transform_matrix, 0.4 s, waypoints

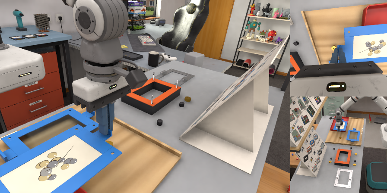R 641 20 101, 0 0 -100, -10 -100 0, 4. Base. Camera 881 -238 369, -44 77 -47, 85 52 6
matrix: 0.995 -0.099 -0.004 0.641 -0.099 -0.995 0.001 0.020 -0.005 -0.001 -1.000 0.101; gripper: 0.004
base: 0.000 0.000 0.000

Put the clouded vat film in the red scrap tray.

matrix: 0.996 -0.093 0.005 0.654 -0.093 -0.996 -0.001 -0.077 0.005 0.001 -1.000 0.101; gripper: 0.000
base: -0.001 0.000 0.000
